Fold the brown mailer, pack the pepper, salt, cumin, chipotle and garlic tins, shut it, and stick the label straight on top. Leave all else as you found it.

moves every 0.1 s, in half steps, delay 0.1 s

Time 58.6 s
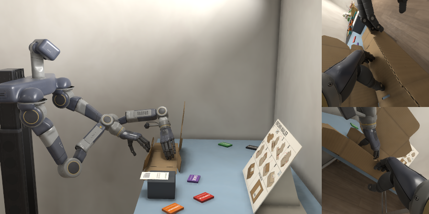C512 R467645682534594497594466491045t516524625i520580626m504588625r487592622l472593608e387651633 L509655694529595494514502599091t513507624i518400625m504401625r488400622l472400605e428617728

R475470427500500502500t499479500i501509499m499500500
R488472417501500506500t498479502i500506500m500496500r500489500l500491501e485506474
R501478411501500508500t499478502i500510500m500503500r500497500l500498501e495502472
R510484405500500510500t499494500i500501500m500499500r500497500l500498500
R512486405500500512500m500501500
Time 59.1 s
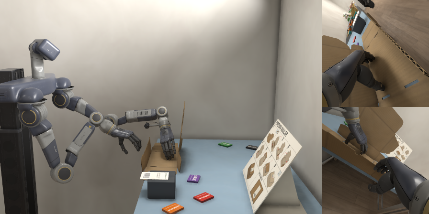C512 R462637661531595497595469490056t515512624i521583625m504583625r487583622l472587610e383653626 L509655694529595494514502599091t512507624i518400625m504401625r488400622l472400605e428617728

R512488405502500512500t500502500i500497500m500497500r500497500l500498499
R514488404502502512500t500506500m500499500l500497500
R513490410500502510500t500502500m500498500l500498500
R509494446499500506500t500506500i500497500m500498500
Rt500499500i500499500m500499500
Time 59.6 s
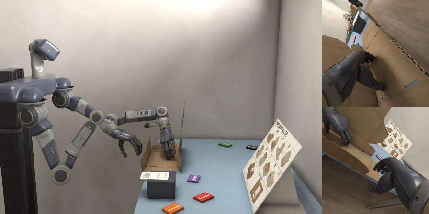C512 R463633636522598498597478490050t515515624i521580625m504581625r487581622l472583609e386651621 L509655694529595494514502599091t513507624i518400625m504401625r488400622l472400605e428617728

R506502499t500498500
Ri500501500
hold
hold
R506506501
R510506500
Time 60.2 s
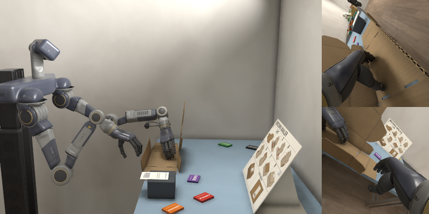C512 R463633635521598498597479490051t515514624i521580625m504580625r487581622l472583609e386651620 L509655694529595494514502599091t513507624i518400625m504401625r488400622l472400605e428617728

R510506500
hold
R506504499
hold
Rt500499500i500501500m500501500r500501500
R532510497501500506500t500497500i500503500m500503500r500503500l500503500
R572520494502500512500t500499500i500501500m500501500r500501500l500501500
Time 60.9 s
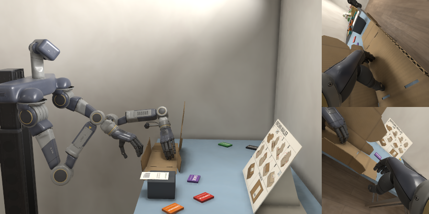C512 R465633635521598498597479490052t515513624i521580625m504580625r487581622l472583609e387650620 L509655694529595494514502599091t512507624i518400625m504401625r488400622l472400605e428617728

R598528489500500514500t500496500i500504500m500503500r500503500l500503500
R604530488500500514500i500503500
R604530490502500514500
R604530490502500514500m500501500
R604530490502500512500
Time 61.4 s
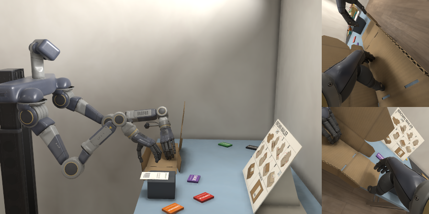C512 R489640632507600499599493490060t515509624i521584625m504584625r487584622l472587609e404639619 L509655694529595494514502599091t513507624i518400625m504401625r488400622l472400605e428617728

R604532490502500510500
R599536495501500508500
R594540502
R561534524
R515524550e503500516
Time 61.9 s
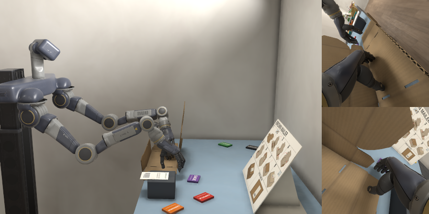C512 R514649631499600500599501490060t515509624i521584625m504584625r487585622l472587609e417624622 L509655694529595494514502599091t513507624i518400625m504401625r488400622l472400605e428617728

R475516553502500498500
R447512534506500497500
R437506523510500498500
R438504529514500500500
R449502545514500500500
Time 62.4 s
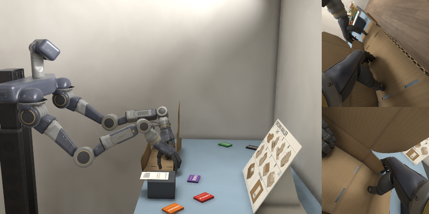C512 R503651642502600506599499490061t515509624i521586625m504584625r487585622l472587609e408636623 L509655694529595494514502599091t513507624i518400625m504401625r488400622l472400605e428617728

R464500559513498502500i500498500
R483500568508498501500
R504504570504500497500i501497500
R519510566501500494500
R534512555500498490500i501498501
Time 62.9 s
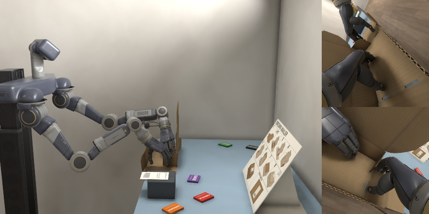C512 R497651659504599513599498490060t515509624i521584625m504584625r487585622l472587609e406638629 L509655694529595494514502599091t513507624i518400625m504401625r488400622l472400605e428617728

R540510542499500492500
R543508527499500496500i501500500
R533506515i500501500
R517504505i500502500
hold
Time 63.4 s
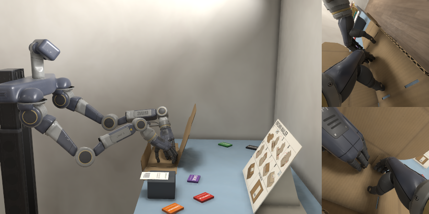C512 R505652668508599513599493490059t515509624i521583626m504583625r487585622l472587609e410634633 L509655694529595494514502599091t513507624i518400625m504401625r488400622l472400605e428617728

hold
R492502487m500502500
R471498473
R462496458496500503500
R466492447491500508500
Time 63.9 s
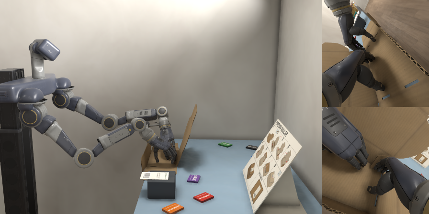C512 R501651664509599513599492490061t515509624i521584626m504585625r487585622l472587609e406638630 L509655694529595494514502599091t513507624i518400625m504401625r488400622l472400605e428617728

R475488439486500511500m500499500
R481488436480500514500
R490490451484500511500
R498498478
hold
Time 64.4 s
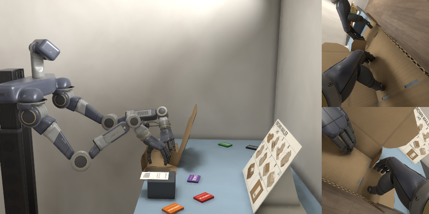C512 R494648649501600500600499490060t515509624i521584626m504584625r487585622l472587609e407637626 L509655694529595494514502599091t513507624i518400625m504401625r488400622l472400605e428617728

hold
hold
hold
R521478470501492492500
R536456441499484484500e506486462
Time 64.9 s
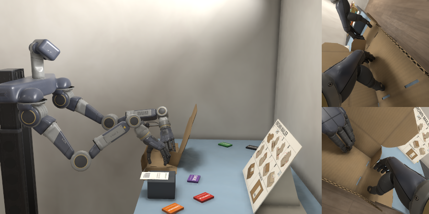C512 R494647649501600500600499491060t515509624i521584626m504584625r487585622l472587609e407637625 L509655694529595494514502599091t513507624i518400625m504401625r488400622l472400605e428617728

R542446428501480480500
R543448432501480480500
R548450439501480482500
R556454450503480481500
R571460467503478479500
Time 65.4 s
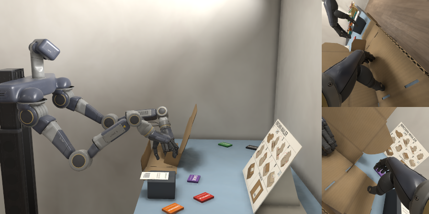C512 R506632631519598502598481510060t515509624i521584626m504584625r487585622l472587609e410631615 L509655694529595494514502599091t513507624i518400625m504401625r488400622l472400605e428617728

R584464483503476479500
R586466495505476481500
R579472509505478481500
R547484539504488487500
R511492563501496496500
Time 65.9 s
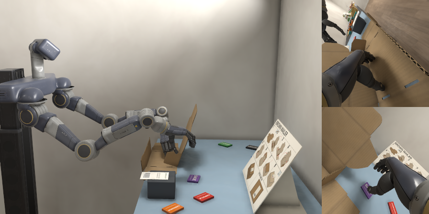C512 R527622629535593511589463528060t515509624i521584626m504584625r487585622l472587609e418619615 L509655694529595494514502599091t513507624i518400625m504401625r488400622l472400605e428617728

R467492554
R436490527
R430494508i499500499
R440498504
R446502503
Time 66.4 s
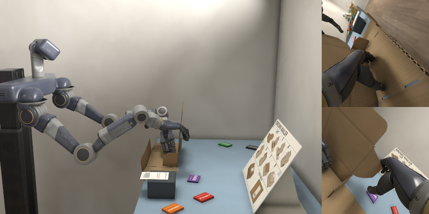C512 R514619639536592512588462529060t515509624i521584625m504584625r487585622l472587609e412629616 L509655694529595494514502599091t513507624i518400625m504401625r488400622l472400605e428617728

R452502504
R488504500
R526506496i501500501
R544506494
R545506492
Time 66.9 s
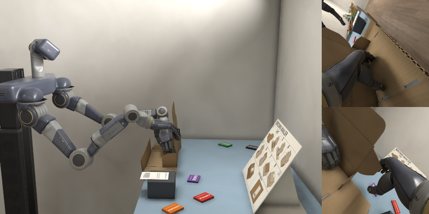C512 R510619639536593512588462529061t515509624i521585625m504584625r487585622l472587609e411630616 L509655694529595494514502599091t513507624i518400625m504401625r488400622l472400605e428617728

R540506483
R529508471t500501500i500501500r500499500l500499500
R507514460498506502500t500505500i500498500m500499500
R483520458497512509500t500504500m500497500r500497500l500497500
R453526476498520514500i500496500m500497500
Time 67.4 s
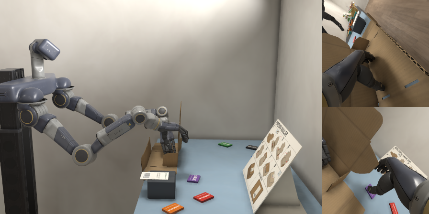C512 R515620631535593510589464527057t515512624i521584626m504584625r487584622l472585609e412628614 L509655694529595494514502599091t513507624i518400625m504401625r488400622l472400605e428617728

R432530495497526519500t501508500r500495500l500496500
R424536507495528517500t500503500i500498500m500497500r500497500l500497500
R420542510496526513500t500505500i500497500m500498500r500497500l500497500e456546506
R417552512499520504500t501513498i499491499m500495499
R415562513499514496500t500502500i500499500m500499500
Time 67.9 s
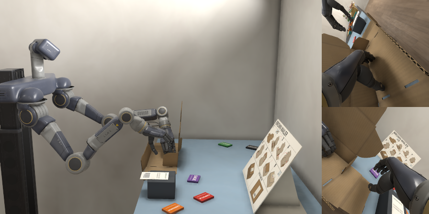C512 R494629630524597501597476506046t515518624i521579626m504579625r487579622l472580609e400641616 L509655694529595494514502599091t513507624i518400625m504401625r488400622l472400605e428617728

R413566515501512492500t500495501i500500499m500499501
R413566515500512490500t499492501i500502500m500500501
R413566515500512488500
R420564518500512488500
R440560531499510484500
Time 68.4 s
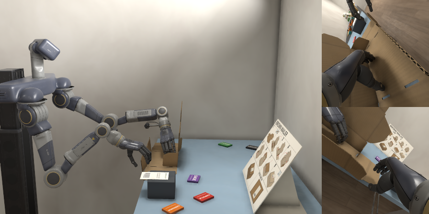C512 R470646634535594498594465494046t515517625i521577625m504578626r487578622l472580609e366657626 L509655694529595494514502599091t512507624i518400625m504401625r488400622l472400605e428617728

R469554546499506480500
R508542545499502482500
R543528535502498486500
R563512524508496499500 Lt503496501i503502501
R564502519512494510500
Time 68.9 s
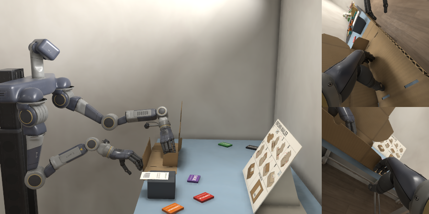C512 R469656644549587497587451491046t515516625i521577625m503578626r487578622l472580609e356658629 L509655694529595494514502599091t512507624i518400625m504401625r488400622l472400605e428617728

R544498509508496511500
R518500501 Li503503501m500501500
R506502499 Lt503495501
Ri501502500
hold
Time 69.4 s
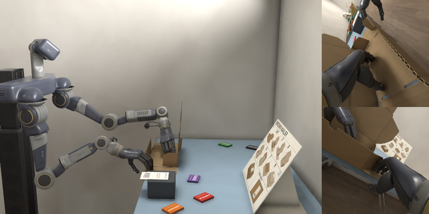C512 R476655646544590503589456491045t515516625i521576625m504577626r487578622l472580609e364658627 L509655695529595494514502599091t512507624i518400625m504402625r488400622l472400605e428617728

R515500504501500508500 Lt503496501i503502501
R528494509508498521500 Lt503497501m500499500
R533490515511498531500
R529488517510498535500i500503501 Li503502500
R525490516508498537500
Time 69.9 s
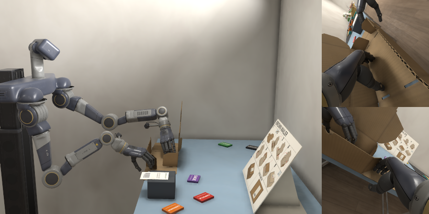C512 R480653648529595508595472489046t515516625i521576625m504577626r487578622l472580609e381653624 L509655695529595494514502599091t512507624i518400625m504401625r488400622l472400605e428617728

R525490516508498537500i500502500 Lt503496501
R524490522508498537500 Lt503496501
R524492532508498535500 Lt503497501
R521494539507500529500t500504500i500498500m500499500r500498500l500499500
R515498540506500521500t501508499i500495499m500497499
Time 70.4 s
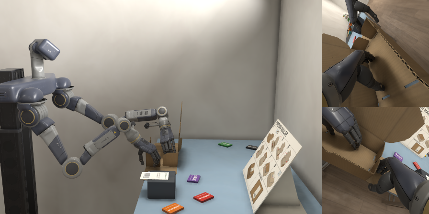C512 R484650655496599516599506490046t515516625i521578625m504577626r487578622l472580609e402641625 L509655694529595494514502599092t512507624i518400625m504401625r488400622l472400605e428617728

R508502537504500511500t501516497i500491499m500495499r500496500l500496500
R503504532t502523494i500488498m500493498r500494500l500493500
R503502528500500502500t503530490i500485497m500492498 Li503501501
R504502522
R505502517t507525491i500489497m500496499 Lt503498501
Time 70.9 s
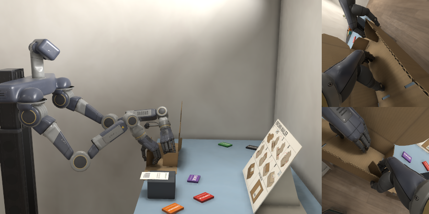C512 R484650664487597518598515490020t512532622i521565624m504568623r487571622l472573609e405638629 L509655694529595494514502599092t512507624i517400625m504401625r488400622l472400605e428617728

R503502516t507522492i499487496m500494499r500498500l500498500 Lt503497501
R503502518t508523491i499486496m500494499r500494500l500494500 Lt503496501i504501501
R502502514t507521492i500487496m500494499r500492500l500493500 Lt503494501i504503501m500501500
R502502512t506519492i500487496m500494499r500492500l500493500 Lt503493502
R501502516t506517493m500496500
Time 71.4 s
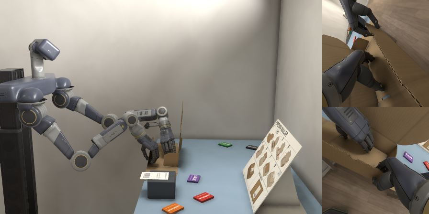C512 R483650666488598518598514489003t513542620i520560623m504560622r487564622l472566609e405639630 L510655694529595494514502599092t512507624i517400625m504401625r488400622l472400605e428617728

R501504516t506515494m500496500r500496500l501496500 Lt503494502
Rt506511496i501490497r500497500 Lt503494501i504502501
R502506514500504500500t503506498i500495499m500498500r500499500l500499500e502500498 Lt503492501i504503501
R504508510498514500500t500501500i500501500m500501500r500502500l499502500 Lt503491502
R507510503496520501500t500501499r500503500l499503500 Lt503492502
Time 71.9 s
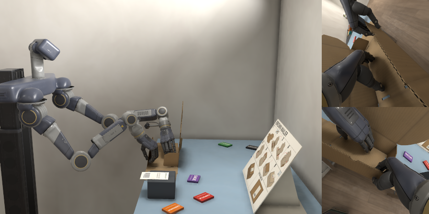C512 R482650667489598519598514486004t513541621i520560624m504559623r487559622l472561609e406639630 L510655694529595494514502599091t512507624i517400625m504402625r488400622l472400605e428617728

R508512499496524501500t500500499i500502500m500502499r500504500l500504500 Lt503494502i504503501
R508510486496520501500t501502499i499500500m500500499r500501500l500501500 Lt504495501i504503501
R507508472498512500500t501501499i500501500m500501500r500502500l500501500 Lt504496501
R508504462t501491501i500509501m500508501r500510500l500510500 Lt504495501
R507500458t501486502i501509501m500510502 Lt504496501
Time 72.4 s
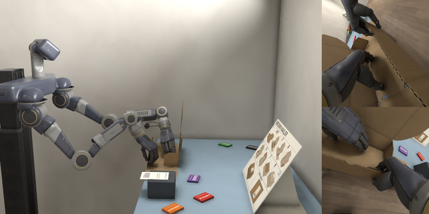C512 R483651664491598518594514470011t513536621i520562624m504561623r487563622l472565609e405639630 L510655695530595495513502599091t511506624i517399625m504402625r488400622l472400605e428617728

R507500458498500500500t502484502i501508501m500509502r500509500l501509500 Li504503501
R505500459498498498500t502487502i501506501m500507502r500505500l501505500 Lt503497501i504502501m500499500
R499496460493492493500t501492501i501507500m500507500r500506500l500505500
R493492459487486486500m500505500l500504500
R491490459483480483500t500496500i500505500m500505500r500505500l500505500 Lt503498501
